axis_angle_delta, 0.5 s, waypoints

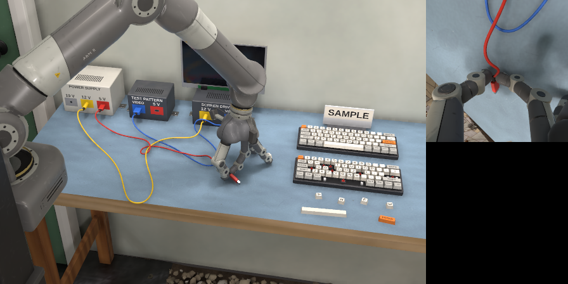R 464 -405 846, -15 10 -98, 81 -55 -18, 4, tips 0 -20 176, 30 126 155, 0 8 173, -30 125 157. Camera -733 -653 1822, 79 20 -58, 24 -97 0

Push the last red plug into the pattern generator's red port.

position: 0.0 0.0 0.0; gripper: 0.0; thumb: 0.0 0.5 -0.2; index: 0.0 0.0 0.0; middle: 0.0 -0.6 -0.3; ring: 0.0 0.3 -0.3
